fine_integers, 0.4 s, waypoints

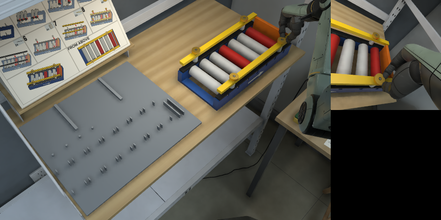R 631 -147 113, 1 -1 -100, 99 12 1, 0, tips 13 46 146, 22 70 149, 8 54 75, -14 51 67. Base. Camera -195 378 855, 60 -7 -80, -12 -99 -1
63079,-14655,11297,20786,23372,58,0,1250,4558,14566,2212,7021,14947,824,5414,7532,-1364,5144,6714,0,0,0

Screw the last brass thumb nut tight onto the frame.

62840,-14128,11285,20720,23509,41,142,1281,4209,14562,2105,7278,14874,821,5425,7535,-1362,5148,6705,4,0,-4
